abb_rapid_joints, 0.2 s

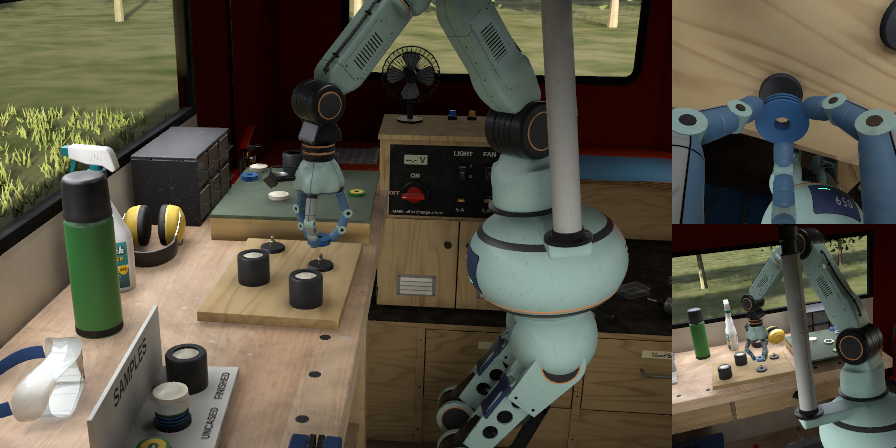R joints -36 21 108 -7 45 140, 367 270 86, 0 0 -100, -17 -99 0, 37, tips 0 -27 147, 22 13 146, -23 13 146. Torso joints 275. Base. Camera 184 1693 609, 10 -94 -33, -99 -11 0
MoveAbsJ [-35.9,21.0,107.6,-7.0,45.2,140.3], vmax, fine, tool0;
g_MoveTo 36.7;
Set_thumb [0.0,-26.9,146.5];
Set_index [22.2,12.8,146.3];
Set_middle [-23.1,12.9,146.1];
Set_torso [274.9];
Set_base [0.0,0.0,0.0];

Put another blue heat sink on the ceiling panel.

MoveAbsJ [-36.0,21.6,108.1,-7.1,44.0,140.7], vmax, fine, tool0;
g_MoveTo 21.9;
Set_thumb [0.0,-17.7,143.2];
Set_index [12.3,6.5,142.4];
Set_middle [-13.1,5.6,141.5];
Set_base [-0.1,0.2,0.0];
